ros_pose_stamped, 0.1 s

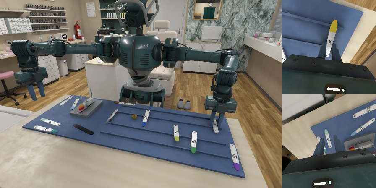R 577 -311 126, -1 0 -100, -99 14 1, 30. L 432 464 29, 1 0 -100, 0 100 0, 17. Base. Camera 1073 310 442, -87 -25 -43, -27 96 0
right_pose: {position: {x: 0.5770, y: -0.3112, z: 0.1260}, orientation: {x: 0.655, y: -0.756, z: -0.003, w: 0.003}}
right_gripper: {position: 0.0300}
left_pose: {position: {x: 0.4320, y: 0.4642, z: 0.0291}, orientation: {x: 0.002, y: 1.000, z: 0.002, w: 0.004}}
left_gripper: {position: 0.0172}
base: {forward: 0.0000, left: 0.0000, turn_left: 0.000}

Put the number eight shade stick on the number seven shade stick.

right_pose: {position: {x: 0.5770, y: -0.3111, z: 0.1261}, orientation: {x: 0.654, y: -0.756, z: -0.003, w: 0.003}}
left_pose: {position: {x: 0.4315, y: 0.4620, z: 0.0351}, orientation: {x: 0.006, y: 1.000, z: 0.002, w: 0.004}}
left_gripper: {position: 0.0000}
